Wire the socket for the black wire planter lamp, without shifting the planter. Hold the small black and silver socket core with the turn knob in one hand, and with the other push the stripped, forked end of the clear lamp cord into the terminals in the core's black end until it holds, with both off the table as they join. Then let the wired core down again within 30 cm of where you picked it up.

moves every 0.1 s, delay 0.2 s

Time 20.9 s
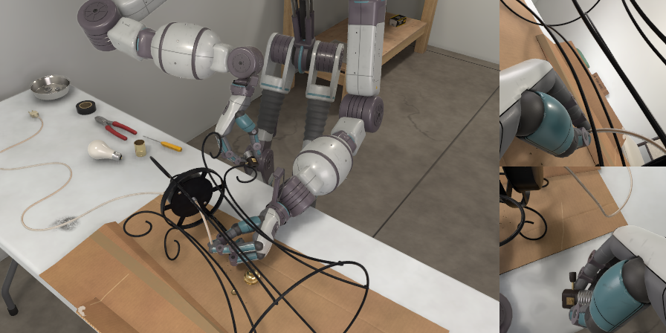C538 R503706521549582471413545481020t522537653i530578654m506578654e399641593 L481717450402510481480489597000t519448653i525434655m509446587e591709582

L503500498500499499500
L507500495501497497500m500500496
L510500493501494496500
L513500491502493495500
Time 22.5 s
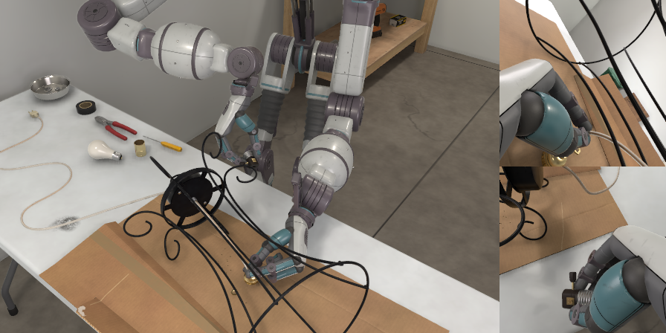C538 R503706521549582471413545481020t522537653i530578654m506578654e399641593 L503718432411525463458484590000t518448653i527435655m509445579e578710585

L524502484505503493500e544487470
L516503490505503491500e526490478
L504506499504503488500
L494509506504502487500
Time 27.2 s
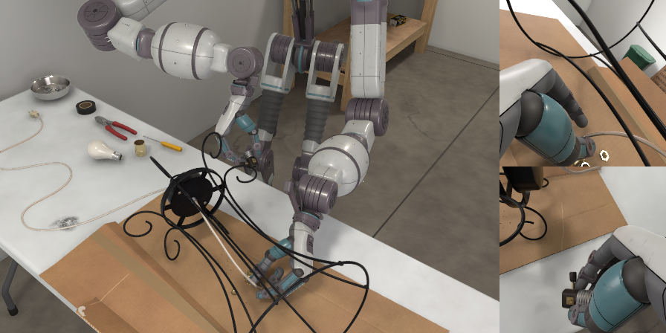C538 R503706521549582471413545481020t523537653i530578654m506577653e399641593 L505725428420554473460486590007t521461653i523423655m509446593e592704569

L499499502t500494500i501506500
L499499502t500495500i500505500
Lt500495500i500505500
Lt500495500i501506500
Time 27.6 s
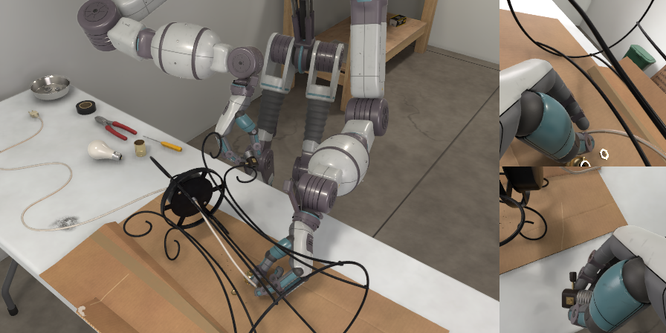C538 R503706521549582471413545481020t523537653i530578654m506577654e399641593 L505725428420554473460486590000t522455654i524428655m509446593e592705569

L499500501t500494499i501507499
Lt500492499i501508499
Lt500491498i501508498
Rt502531489 Lt501481494i503517494m500500497
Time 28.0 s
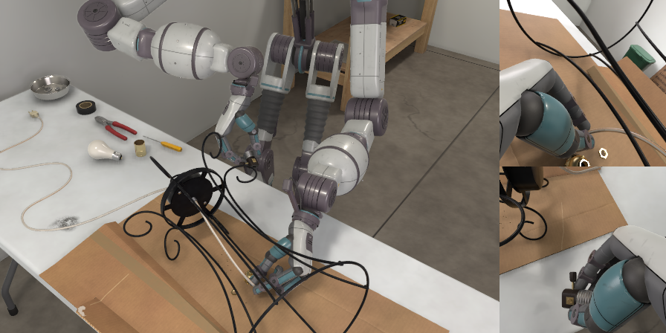C538 R503706521549582471413545481020t523537653i530578654m506577654e399641593 L505725429420554473460486590000t522454655i524431656m509446593e592705569

Lt502471489i505525490m500501496
Lt502468488i505527489
Lt502467488i505527489m500500496
Lt501475492i504521492m500500496
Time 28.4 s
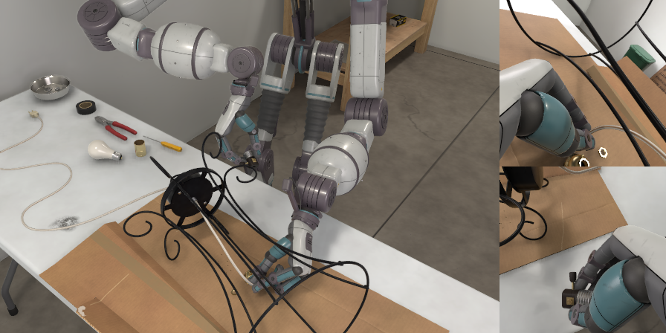C538 R503706521549582471413545481020t523537653i530577654m506577654e399641593 L505725429420554473460486590000t522454655i525434655m509446590e592705570

Lt500481494i502514495m500500496
Li502514495m500500496
Lt500480494i502515495m500500496
Lm500500496
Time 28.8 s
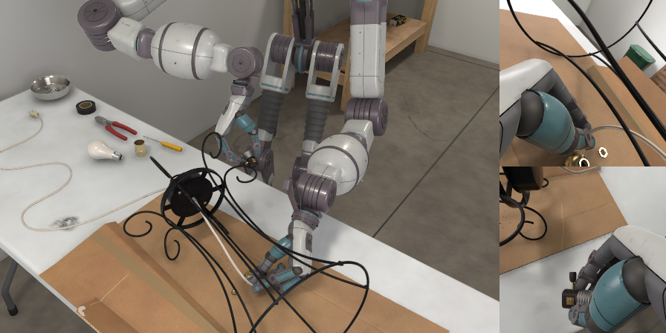C538 R503706521549582471413545481020t523537653i530577654m506577654e399641593 L505725429420554473460486590000t522454655i525433656m509446585e592705570

R500500499500501500500 L501500500m500500496
R501500498499504500500 L502499500m500499497
R502501497498508500500 L503497500
R503501496497513500500 L505495501m500498499
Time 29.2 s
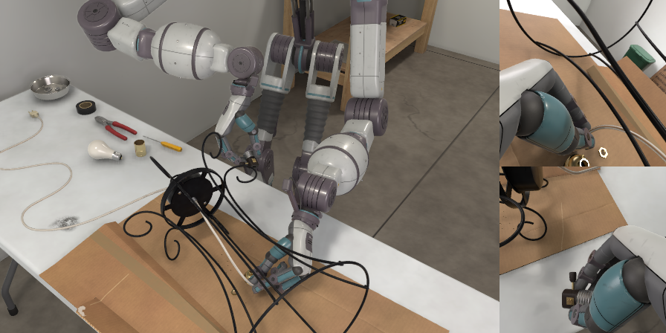C538 R503706520549582470413545482020t523537653i530577654m506577654e400641593 L505725429420554473460486590000t522454655i525433656m509446580e592705570

R505501494496517501500 L507494502
R507502492495519501500 L507494502
R509503491495519500500e522509481 L505495501501500500500
R509503490495519500500e520499476 L505497502504502501500
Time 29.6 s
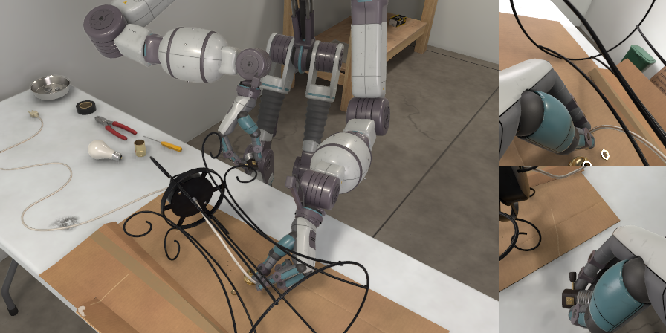C538 R504706518542581459410544496020t523537653i530577654m506577654e404645591 L507723430420554473460486590000t522454655i525433656m509444579e594705570

R509502489494518500500e521493473 L506498504508503502500
R511503489494517500500e522494474 L509498506512505503500t501480494i503517494
R512503489494517500500e523494474 L510497509515507504500t501477493i503520493
R512503488494516499500e524493475 L509496511517508505500t501475492i504522492
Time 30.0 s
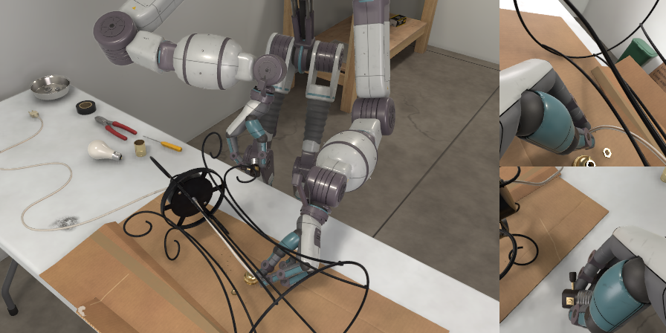C538 R507707514529577443412545516020t523537653i530577654m506577654e412647582 L509722431419554479462479590000t522454655i525433656m509444579e597704569

R512504488493515499500e523493476 L507496513518508505500t501473490i504525490
R511503487493514499500e523492477 L503495514518508504500t501471489i503527489
R511503488493514499500e523491478 L501494515518508503500t498468487i499529487
R511503487493513498500e522490480 L499494516518508503500
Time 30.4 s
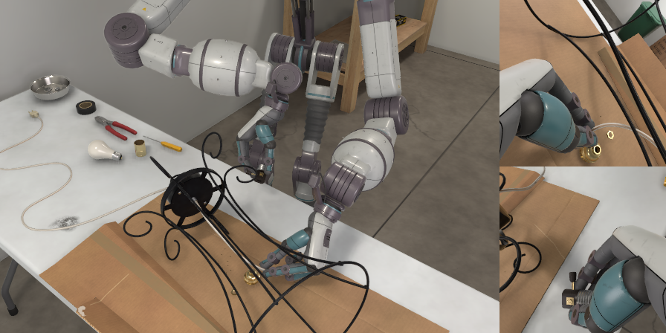C538 R511709508516571431418549531020t523537653i530577654m506577654e421644572 L512720437414552499473456586000t526453655i530433656m509444579e605700563

R511504487493512497500e521489481 L497494517518508503500t501469488
R510504486493511497500e519491483 L495495517518507503500
R509503486493511497500e518496488 L494494517518507502500
R508503486493510496500e516496490 L493494517518507502500
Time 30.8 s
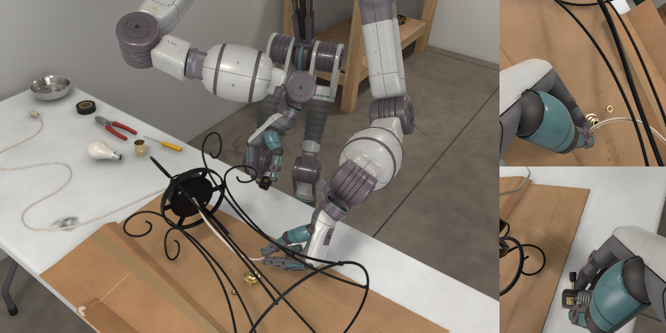C538 R516710502504562422427556541020t523537653i530577654m506577654e432640562 L511718445413545522485434573000t522452655i524432656m509444579e606696555

R507503486493509496500e514493490 L492494518518507502500
R505503486493508495500e511497492 L491496518519507502500
R504503486493508495500e508504497 L490496518519507501500
R502503486493508494500 L490496518518506501500
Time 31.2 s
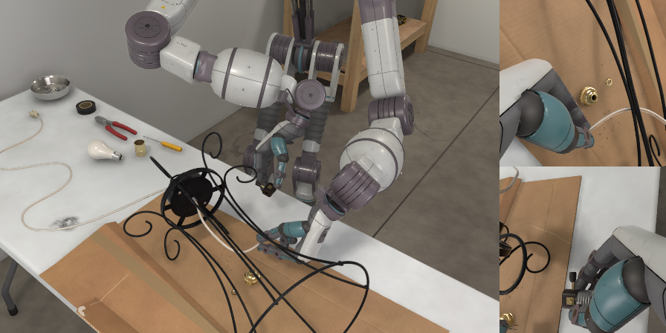C538 R518711496497555417435562544020t523537653i530577654m506577654e437638559 L509715452415536538491419558000t522452655i524432656m509444579e604694551

R501502486492507494500 L489496518518506501500
R499503487493506494500t501531489 L490498517518505501500
R497502486493505493500 L490498515517505501500
R495502487494504493500 L492499513515504501500
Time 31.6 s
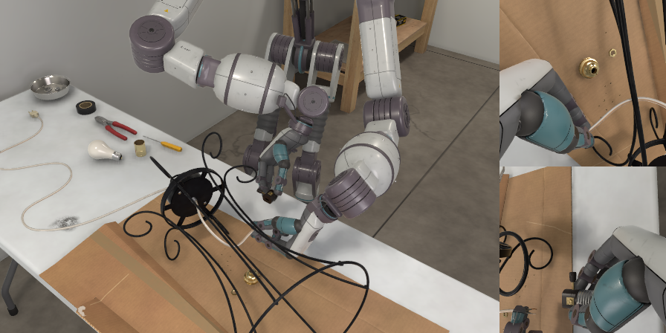C538 R518712491491547412445571544020t523537653i530577654m506577654e439641558 L505713460418523552497407536000t522452655i524432656m509444579e600692546

R494502489494503494500 L494500511512504500500
R493501491495502495500 L496500509507502499500
R494500492497500495500 L497499506
R495500495498499497500
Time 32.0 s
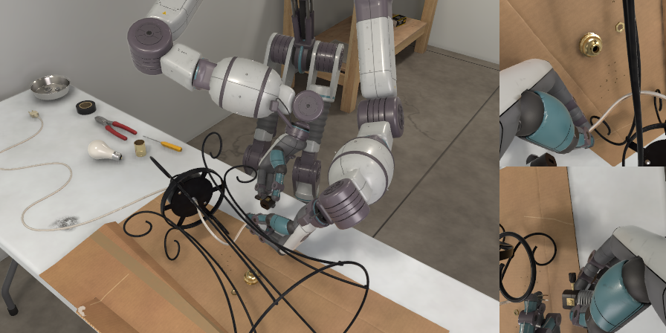C538 R516712485490540409454579540020t521536653i530577654m506577654e438643560 L502713466420512559498402518000t522452655i524432656m509444579e594690543

R496500496499498498500 L500500501
hold
Rt504531489
hold
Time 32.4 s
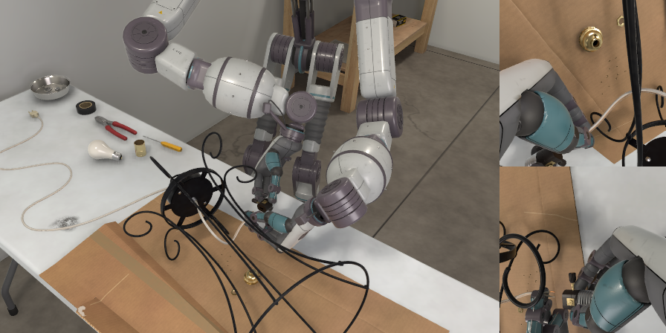C538 R514712483492538408457582538020t521536653i530577654m506577654e435643562 L502712467421512559498402517000t522452655i524432656m509444579e594690543

hold
hold
hold
R496500498502499501500 L499500500499500499500
R493499497505498502500 L499499500497501499500
